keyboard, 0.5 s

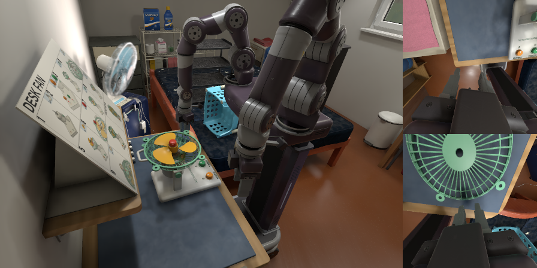R -49 685 969, 1 100 0, -65 0 76, 24. L 137 470 423, 1 100 1, -7 0 100, 45. Base. Camera 754, 3 58 81, 100 -6 0

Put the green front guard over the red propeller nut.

R> a3 f23 w2 q1
